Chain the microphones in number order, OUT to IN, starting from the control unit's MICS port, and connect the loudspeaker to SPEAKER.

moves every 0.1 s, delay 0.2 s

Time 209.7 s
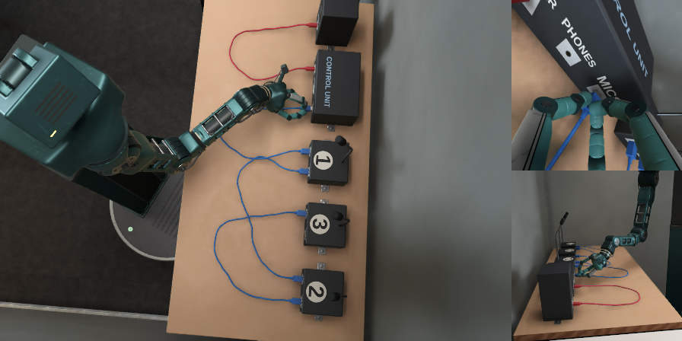C578 R535860376586550489513457411006t500484652i498499642m487508651e436825326

Rt500526484i487492489m531481474
R504499500
R507499499
R511499499
R514499499
R515500499i486492489m532481474
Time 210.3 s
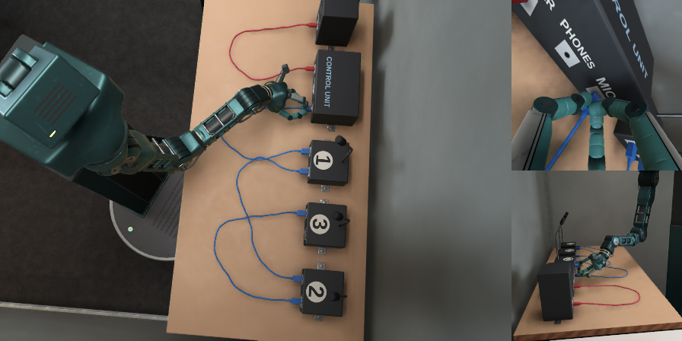C578 R536860376585551489514457411005t500484652i498499642m487508651e437825327

R515500499t500527483i486492489m532481474
R516500498t500528482i485491488m533481472
R515500499
R508500499i485491488m534481472
R501501499t500529481i484491487m534480471
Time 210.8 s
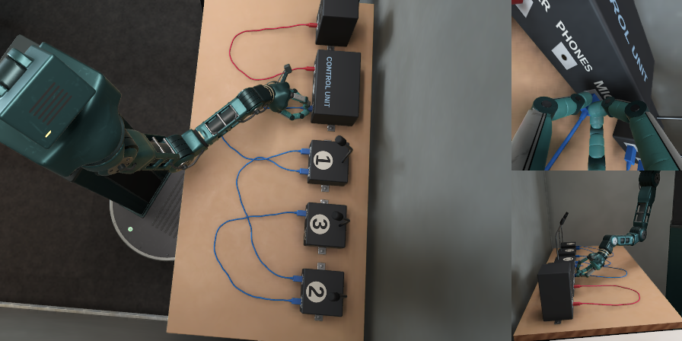C578 R537860376585552489514457411006t500484651i498499641m487508651e439824328

R499501499
R498501499
R498501500
hold
Rt500528482m533481472
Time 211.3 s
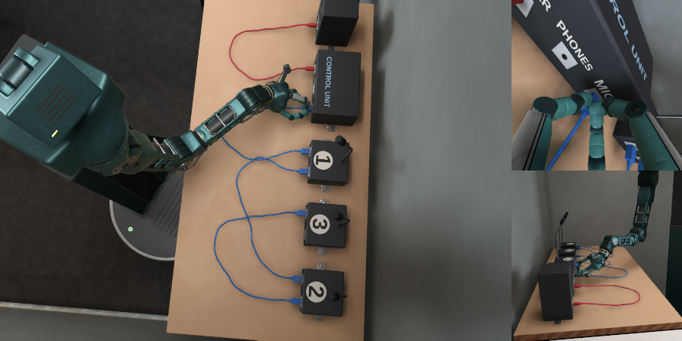C578 R537860376586550489513457411005t500484651i498499642m487508651e437825327

R499500499t500523486i489493491m528484478
Rt500516492i494496496m520489488
Rt500506498i498499499m507496497
R500500500t500499500i501500500m500500499
R501500500m499500500
R500500500t500499499i502501500m499500499
R497500500t500499499i503502500m499501499
